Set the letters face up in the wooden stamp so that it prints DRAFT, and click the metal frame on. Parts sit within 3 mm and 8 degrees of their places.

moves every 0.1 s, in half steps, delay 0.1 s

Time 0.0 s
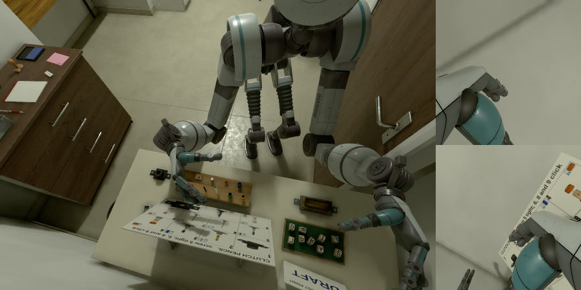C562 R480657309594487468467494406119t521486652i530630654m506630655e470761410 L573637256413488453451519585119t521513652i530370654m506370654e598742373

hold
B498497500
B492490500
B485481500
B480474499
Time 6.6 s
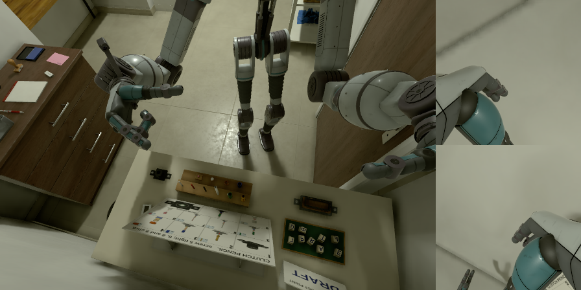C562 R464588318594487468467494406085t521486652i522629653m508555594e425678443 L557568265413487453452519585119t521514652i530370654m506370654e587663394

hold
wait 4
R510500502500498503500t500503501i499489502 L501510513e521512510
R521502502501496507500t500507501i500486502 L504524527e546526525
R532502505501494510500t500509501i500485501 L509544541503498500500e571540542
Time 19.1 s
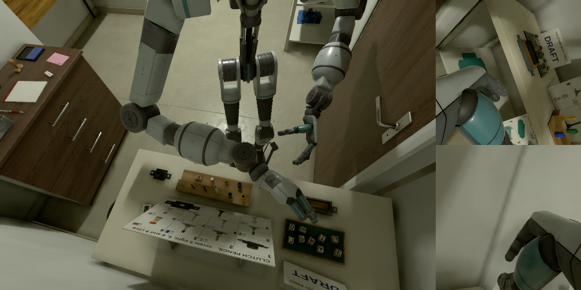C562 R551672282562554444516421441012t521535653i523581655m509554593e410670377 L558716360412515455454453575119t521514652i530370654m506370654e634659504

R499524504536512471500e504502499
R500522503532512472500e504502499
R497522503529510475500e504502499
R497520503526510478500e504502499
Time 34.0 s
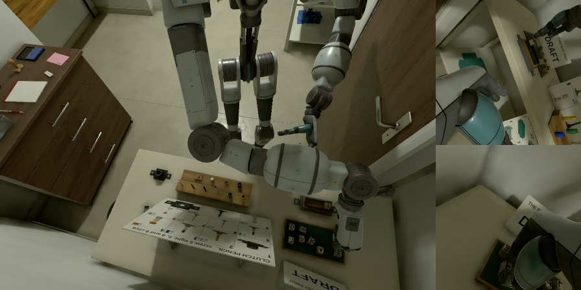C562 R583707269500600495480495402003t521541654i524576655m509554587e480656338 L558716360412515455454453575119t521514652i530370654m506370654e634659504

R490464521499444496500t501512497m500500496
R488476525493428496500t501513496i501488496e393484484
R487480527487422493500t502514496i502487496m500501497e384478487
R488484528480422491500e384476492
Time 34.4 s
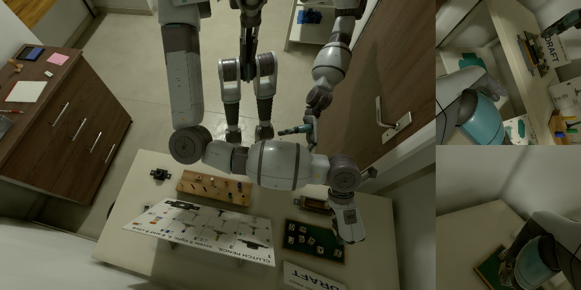C562 R582699274504600492518492402002t521542654i524575655m509554583e466654335 L558716360412515455454453575119t521514652i530370654m506370654e634659504

R488490531476424493500m500501497e390474498
R490492532472426494500e401468495
R490492530470426498500e412456490
R488496528470426504500e428440478
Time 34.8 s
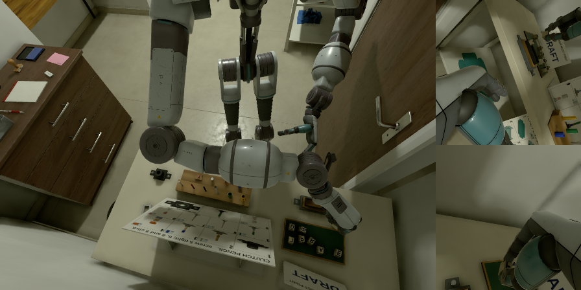C562 R580696279514597479563474427003t521542654i524575655m509555580e445648334 L558716360412515455454453575119t521514652i530370654m506370654e634659504

R491496528472426511500e447416462
R491498528476428518500
R494498525480428525500e493380440
R494498523488432528500e514376439
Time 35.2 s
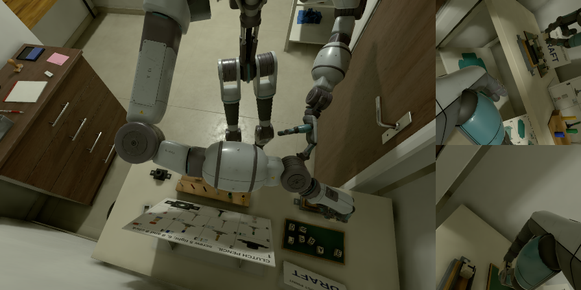C562 R579695285518593468592472472003t521542654i524575655m509555579e434633327 L557716360412515455454453575119t521514652i530370654m506370654e634659504

R494500520494438531500e534378443
R495498515499444531500e552372444
R498498513504448530500e560392456
R498500510507452530500e560428470
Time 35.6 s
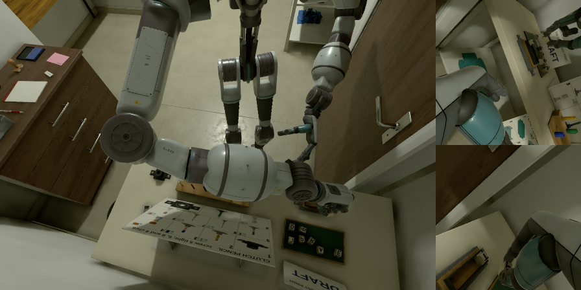C562 R578696289512594468599492514003t521542654i524575655m509555579e439611317 L557716360412515455454453575119t521514652i530370654m506370654e633659504

R500502511508450531500e560462481
R500502514511444531500e567486486
R501500513512438533500
R501502513514434531500
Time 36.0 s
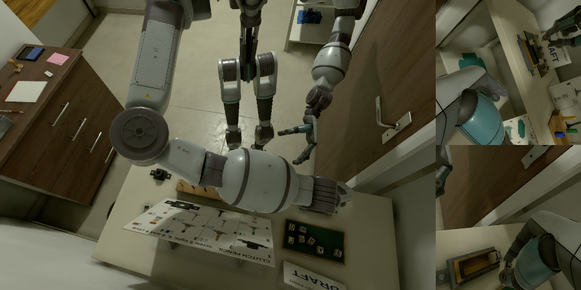C562 R577696292503597475587509548003t521542654i524575655m509555579e451601312 L558716360412515455454453575119t521514652i530370654m506370654e633659504

R503504514515430530500
R501508516512428524500e595510500
R500510514510432519500e588506501
R498510510504442513500e569502503
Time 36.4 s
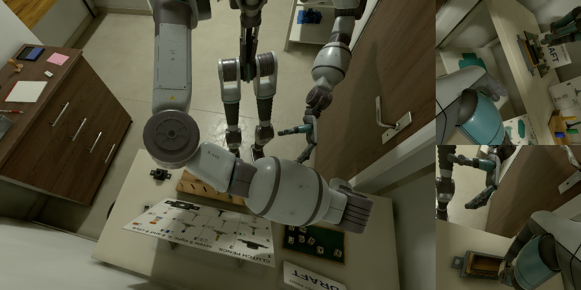C562 R576698295496598482552517584003t521542654i524575655m509555579e467604311 L558716360412515455454453575119t521514652i530370654m506370654e633659504

R498514507500456508500
R499518504499476504500
R500518503500490503500
Rt503514496m500500499
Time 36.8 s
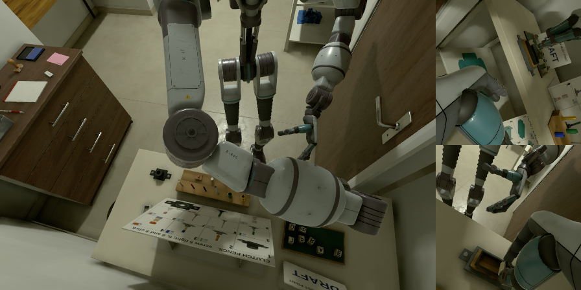C562 R576701296497598482528518594003t521542654i524575655m509555579e476605312 L558716360412515455454453575119t521514652i530370654m506370654e633659504

hold
hold
hold
R504510507492504500500
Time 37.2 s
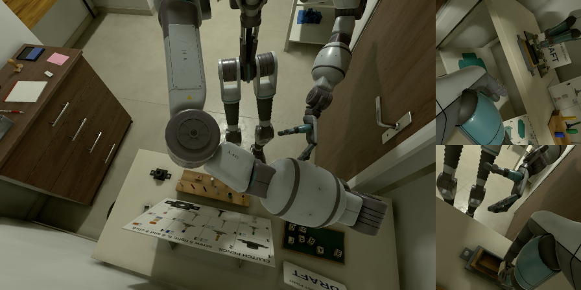C562 R576701296496598482527518594003t522542654i524575655m509555579e477606312 L558716360412515455454453575119t521514652i530370654m506370654e634659504

R510518513484506501500
R510520513487504501500
R507514507
R503510503504502499500
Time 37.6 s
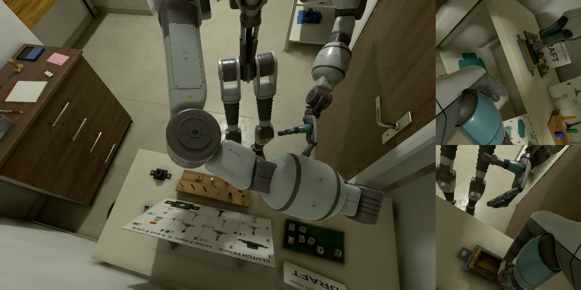C562 R578704298495597475530526592003t522542654i524575655m509555579e478605312 L558716360412515455454453575119t521514652i530370654m506370654e634659504

R501506504513500496500
R499502496524500493500
R497504491533500491500e508538511
R499508484536500491500e520542514
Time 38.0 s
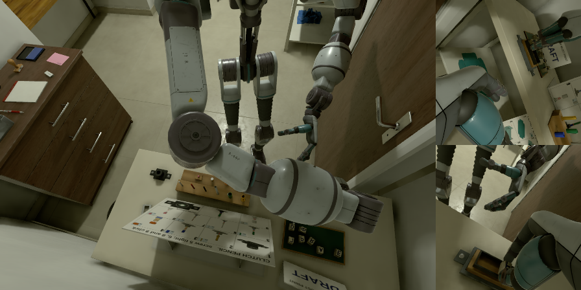C562 R578705298498599486531514594003t522542654i524575655m509555579e478609313 L558716360412515455454453575119t521514652i530370654m506370654e634659504

R502508484534500492500e529540516
R503510489521500496500
R504506493
R504504499500500500500
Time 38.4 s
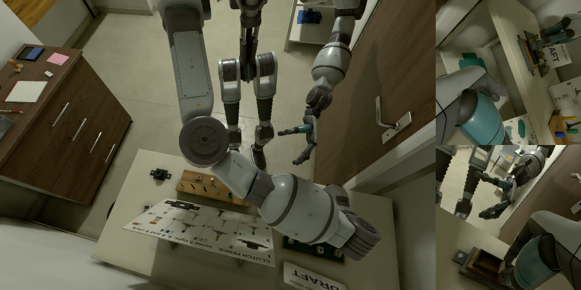C562 R578707296503600505531494595003t522542654i524575655m509555579e482617316 L558716360412515455454453575119t521514652i530370654m506370654e633659504

R500506500500500500500
hold
R500506500
hold
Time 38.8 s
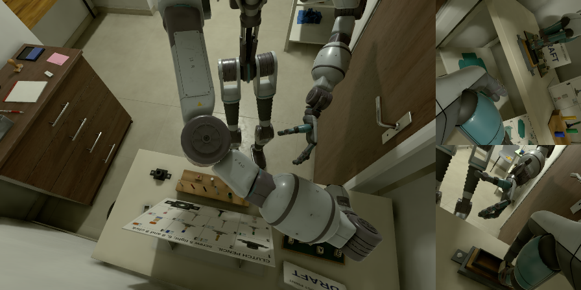C562 R578707296503600505531494595003t522542654i524575655m509555579e483617316 L558716360412515455454453575119t521514652i530370654m506370654e634659504

R500506500
hold
Rt501507498i500494498
Rt501500500i500499500
Rt500499500i500501500
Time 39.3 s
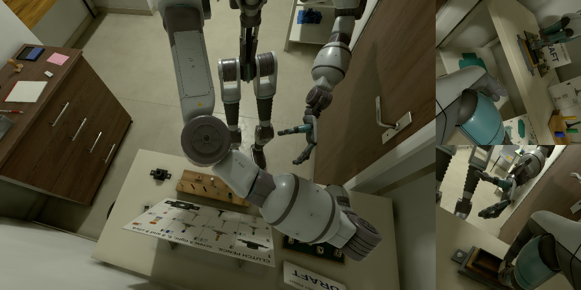C562 R578707296503600505531495595003t522542653i524575655m509555579e483617316 L558716360412515455454453575119t521514652i530370654m506370654e634659504

Rt500499500
Rt500499500i500501500
Rt500498500
Rt500494500i500505499m500500501
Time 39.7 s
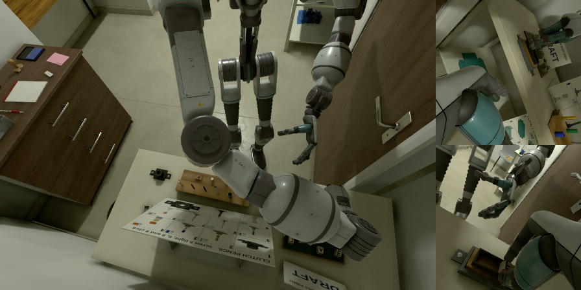C562 R579707296503600505531495595005t522541653i524577656m509555579e483617316 L558716360412515455454453575119t521514652i530370654m506370654e634659504

Rt500491500i499506499m500499507
Rt500491500
Rt499494500i499501500m499500507
Rt500499500m499500507e499510504
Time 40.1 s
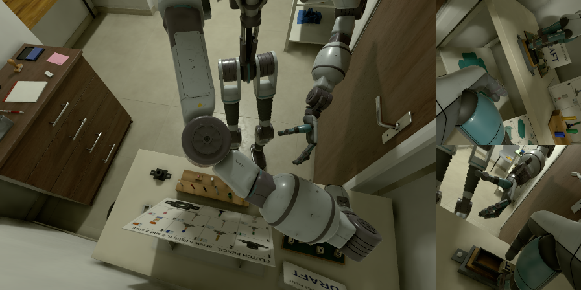C562 R579708296503600505531494595016t522533653i523583655m509554585e483617316 L558716360412515455454453575119t521514652i530370654m506370654e634659504

Rt500502500m500500506e496528510
Rt500503500i500499500e494542514
Rm500500502e495548518
Re497548520
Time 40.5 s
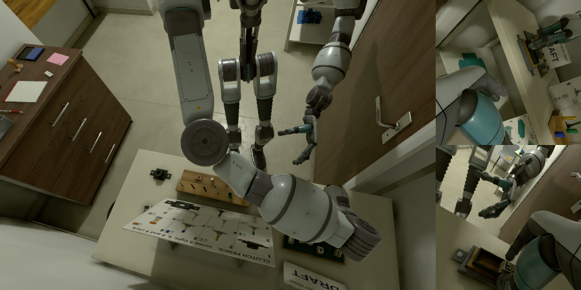C562 R578708296503600505531494595014t522534653i523582655m509554592e482622318 L558716360412515455454453575119t521514652i530370654m506370654e634659504

R503500500e501548521
Rm500500501e502548523
R500490500500502500500
R499476499499506501500e490508504
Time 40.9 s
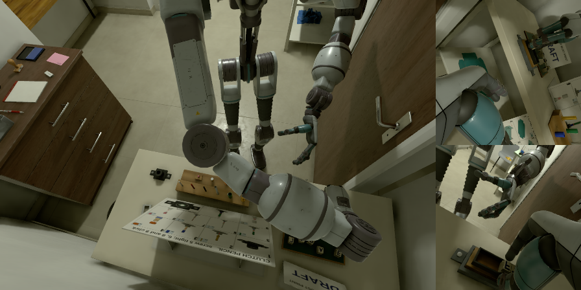C562 R579708296503600505531494595013t522534653i523582655m509554593e482632322 L558716360412515455454453575119t521514652i530370654m506370654e634659504

R497470497499520504500e475500500
R499480499500538506500e458506499
R496486493499558504500e426514499
R493486490496572499500e399520505
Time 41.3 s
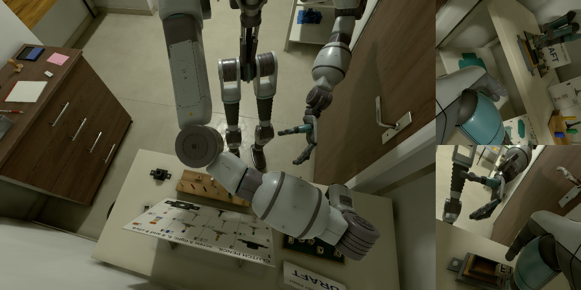C562 R578703295501600504548496588013t522534653i523582655m509554593e477633323 L558716360412515455454453575119t521514652i530370654m506370654e634659504

R489484488494580491500e381526515
R486484488493582484500e372528526
R483490488496582476500e372536537
R483492486499580470500
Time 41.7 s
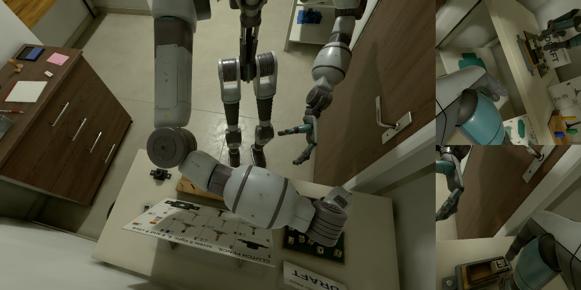C562 R576700293506600499586495550013t522534653i523582655m509554593e457637325 L558716360412515455454453575119t521514652i530370654m506370654e634659504

R482494481503578466500
R482496481509574463500
R481498477518574464500
R479498476525572465500
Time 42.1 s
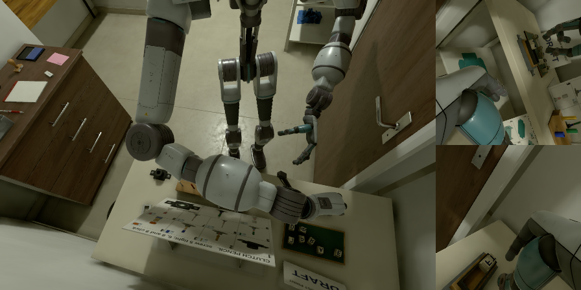C562 R573698289526596495597474499013t522534653i523582655m509554593e435646335 L558716360412515455454453575119t521514652i530370654m506370654e634659504

R479500473530570468500
R482502473536568471500
R482504470541568477500
R481506469544568482500
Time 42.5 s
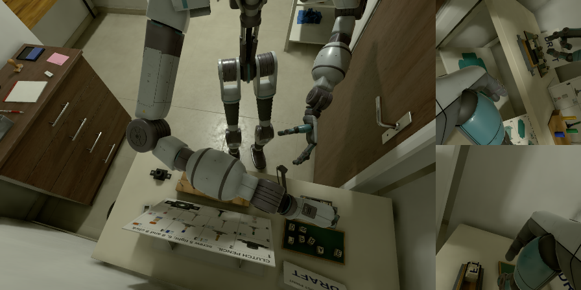C562 R570698283544590500577463449013t522534653i523582655m509554593e427658349 L558716360412515455454453575119t521514652i530370654m506370654e634659504

R481506466543570487500
R482508467543572489500
R481508469540574492500
R478510466535576494500
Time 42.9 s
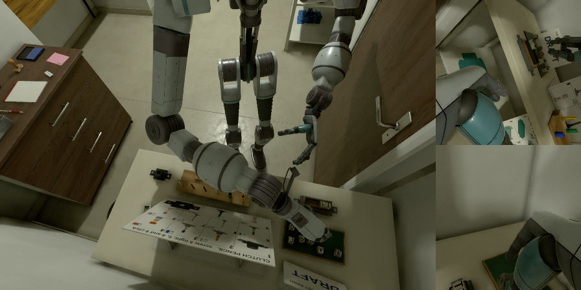C562 R566698277554584505540480411013t522534653i523582655m509554593e434674365 L558716360412515455454453575119t521514652i530370654m506370654e634659504

R478516463530578493500
R478520463523580495500e578540547
R478526466514572495500e544516516
R478526466504558496500e523504503
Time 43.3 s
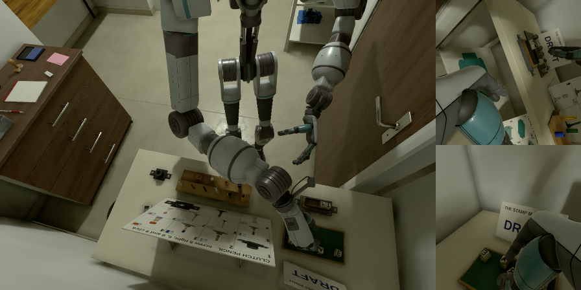C562 R562701269558581492488499401013t522534653i523582655m509554593e451685378 L558716360412515455454453575119t521514652i530370654m506370654e634659504

R482530470500536497500e507498493
R489530477500516500500e495492486
R493524484e490492487
Re497496494
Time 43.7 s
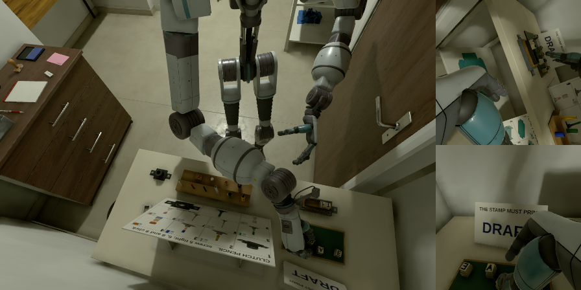C562 R558707263557580481468501405013t522534653i523582655m509554593e452685377 L558716360412515455454453575119t521514652i530370654m506370654e634659504

hold
R500500500
hold
hold
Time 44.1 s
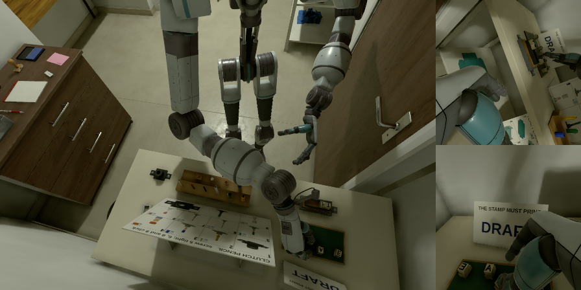C562 R558708263557580481468501405013t522534653i523582655m509554593e452685376 L558716360412515455454453575119t521514652i530370654m506370654e634659504

hold
R507500499
R516498496
R527500493
R533502491
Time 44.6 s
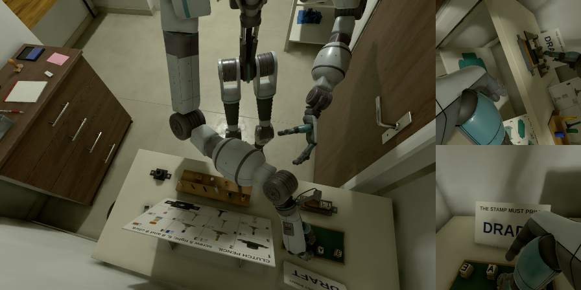C562 R560707262557580481468501405013t522534653i523582655m509554593e453685375 L558716360412515455454453575119t521514652i530370654m506370654e634659504

R537510489497500500500
R534514489
R526520495
R514518497500500500500
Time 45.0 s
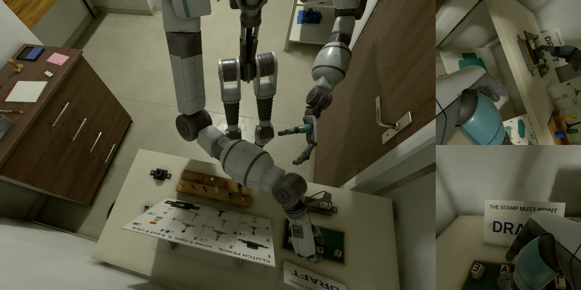C562 R567710260557580480468500405013t522534653i523582655m509554593e460684374 L558716360412515455454453575119t521514652i530370654m506370654e633659504

R507516499
R501510499e497498494
Re494498494
hold
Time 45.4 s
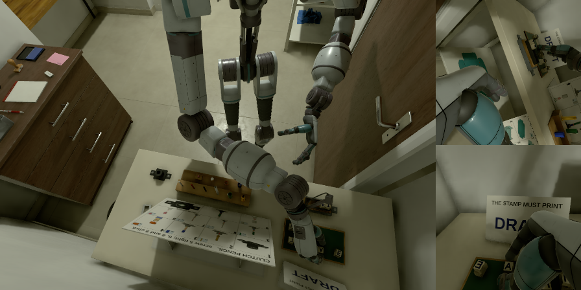C562 R568712260557580481468500405013t522534653i523582655m509554593e462684374 L558716360412515455454453575119t521514652i530370654m506370654e633659504

hold
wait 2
Rt500503500i500497500
Rt500504500i501495500
Rt500504500
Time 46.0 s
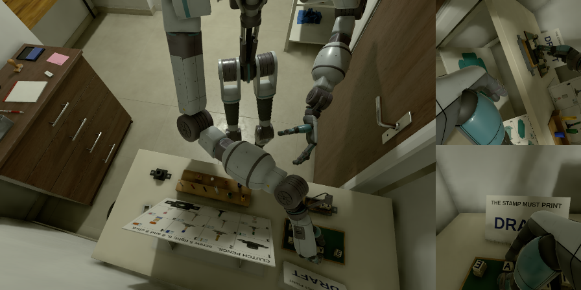C562 R568712260557580481468500405011t522536653i523580655m509554593e461684373 L558716360412515455454453575119t521514652i530370654m506370654e634659504

Rt500504500i501495500
Rt499504500i500496500
Rt499504500i500495500
Rt500502499i500497499
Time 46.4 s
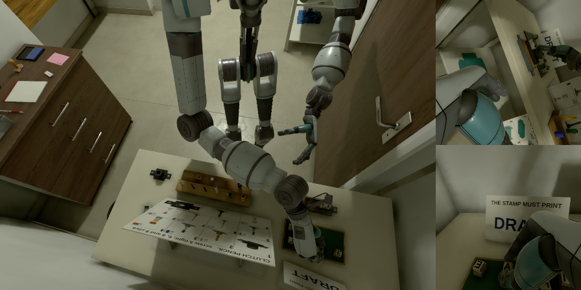C562 R568712260557580480468500405005t521540653i524576655m509554593e461684373 L558716360412515455454453575119t521514652i530370654m506370654e634659504

Rt501506498i501493498m500500497
Rt501511496i502490496m500499496
Rt501511497m500499496
R500494500t501512497i502489497m500500496
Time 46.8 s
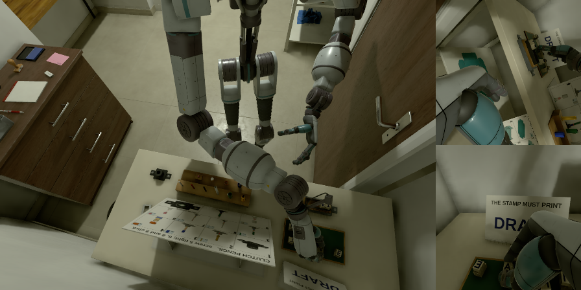C562 R568713260557580481468500405003t521541653i524574655m509554590e461684373 L558716360412515455454453575119t521514652i530370654m506370654e634659504

R500484500t501511497m500500496
R501468507m500500496
R503456517m500500496
R504450541496500501500
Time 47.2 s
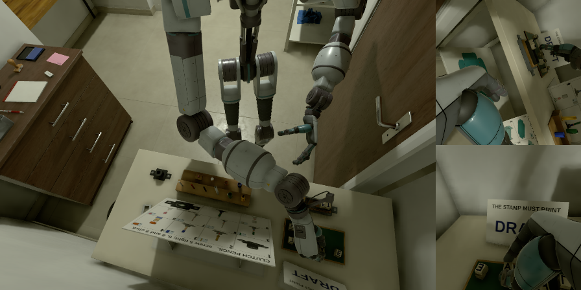C562 R568708260557580480468500405002t521541653i525574655m509554585e461684373 L558716360412515455454453575119t521514652i530370654m506370654e634659504

R504452568490500501500t502511497m500500496e467506518
R505462592486500503500e453506523
R505472603486500503500e458514537
R508486606486500503500m500501498e475524560
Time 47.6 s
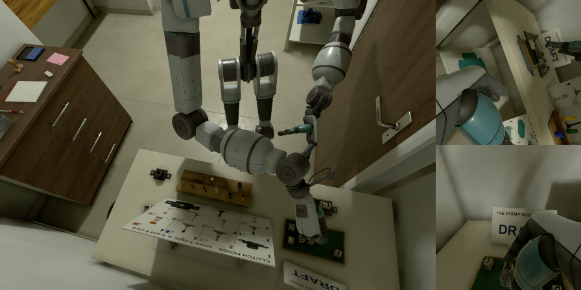C562 R569699274556579474468492406002t521541653i525574655m509554581e456685377 L558716360412514455454453575119t521514652i530370654m506370654e634659504

R508496606484498504500e483528572
R510502594483498503500e486524569
R507514577486500503500e486518561
R505522551489500503500
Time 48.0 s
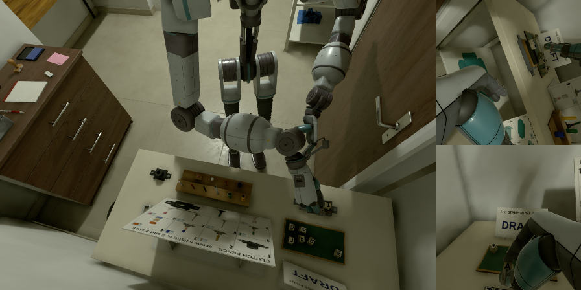C562 R571698294554577466468481407003t521541653i525574655m509555579e452690389 L558716360412515455454453575119t521514652i530370654m506370654e634659504

R504522527493500501500
R501522510
R500512503
hold
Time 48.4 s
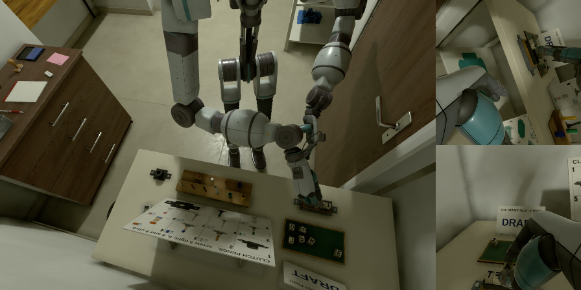C562 R571702299553576463468477408003t521541653i525574655m509555579e451692396 L558716360412515455454453575119t521514652i530370654m506370654e634659504

hold
hold
R503508503492502500500
R506514506484504501500
R507520507487504501500
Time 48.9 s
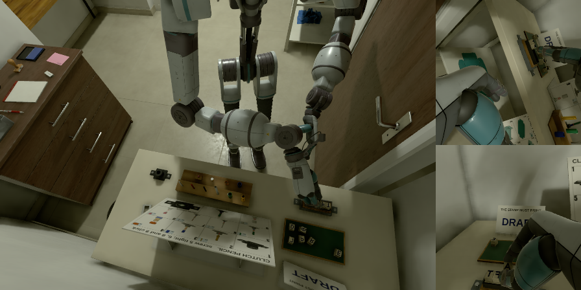C562 R571702299553575461468476408003t521541653i525574655m509555579e451692397 L558716360412515455454453575119t521514652i530370654m506370654e634659504

R506514503
R503512503504502499500
R503506503511500497500e503500492
R500502497523500495500
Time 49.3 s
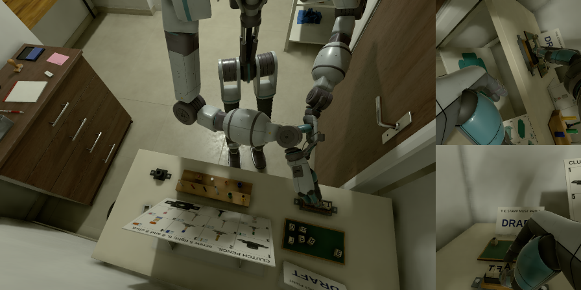C562 R572706300552574457466471410003t521541653i525574655m509555579e452694401 L558716360412515455454453575119t521514652i530370654m506370654e634659504

R497502491533500493500
R499500487537500492500t503511497m500501500e510492468
R500504486534498492500
R503506489523498495500
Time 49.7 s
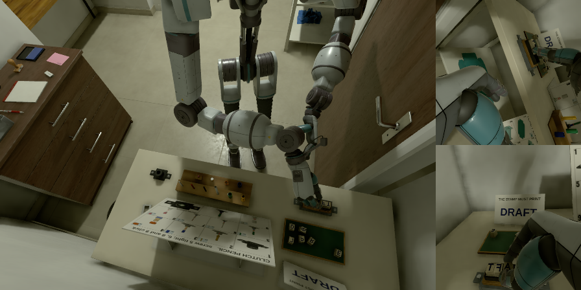C562 R572706299556578472465491407003t522541653i525574655m509555579e454693396 L558716360412515455454453575119t521514652i530370654m506370654e633659504

R503506494
R504504499
R501508501
hold
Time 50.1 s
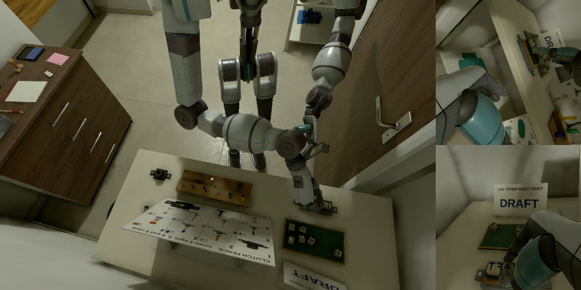C562 R573708298558579480466501406003t522541653i525574655m509556579e455692393 L558716360412515455454453575119t521514652i530370654m506370654e634659504

hold
hold
Rt501505499i500494498
Rt500501500i500500501
Rt500499500i500501500
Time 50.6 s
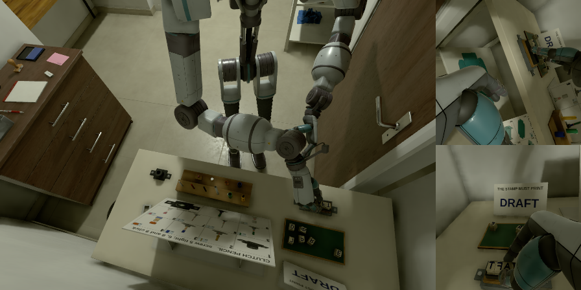C562 R573708298558579480466501406003t522541653i524574655m509556579e455692394 L558716360412515455454453575119t521514652i530370654m506370654e634659504

hold
Rt500499499i500501499
Rt500499500
Rt500495500i499505500m500500501
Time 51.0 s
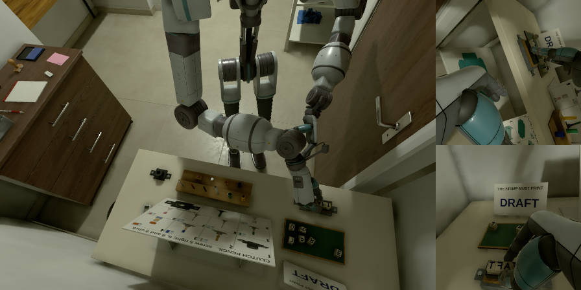C562 R573708298558579480466501406006t522540653i524576655m509556579e455692394 L558716360412515455454453575119t521514652i530370654m506370654e634659504

Rt500494501i499507500m500499506
Rt500496500i498507500m500498509
Rt500499500m500499509
R499494499500502500500i499500500m500500503
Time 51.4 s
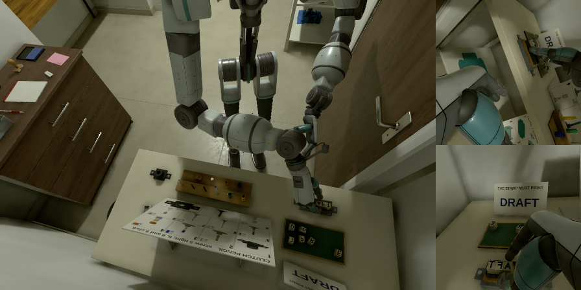C562 R573709298558579480466501406013t522534653i523583655m509554585e455692394 L558716360412515455454453575119t521514652i530370654m506370654e634659504

R499482499500504500500i500498500m500500503
R497474497501510501500m500500503
R494472491500518503500i500498500
R489476483500524503500m500501503e535502502
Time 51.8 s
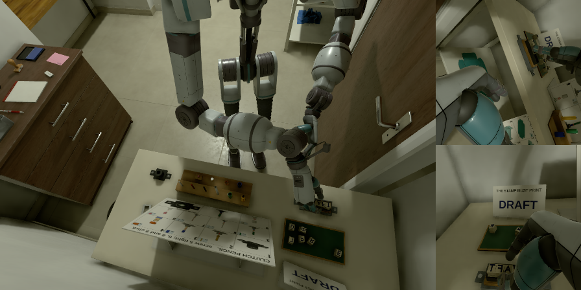C562 R572706298557579478463501407013t522535653i523582655m509554590e456692394 L558716360412515455454453575119t521514652i530370654m506370654e634659504

R481480474500528503500e538502499
R472484460500530503500e540500495
R465494453501532504500e537500492
R460500444500530503500e520492472
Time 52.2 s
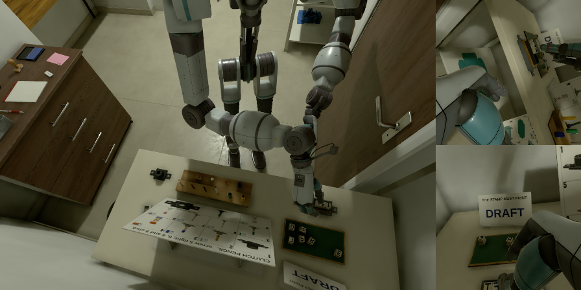C562 R568702293551580469447501415013t522535653i523581655m509555593e464693394 L558716360412515455454453575119t521514652i530370654m506370654e634659504

R456508440500528503500e498484452
R456516440500524503500e494484453
R461518446500520503500e502488470
R470522460501514501500e504494487
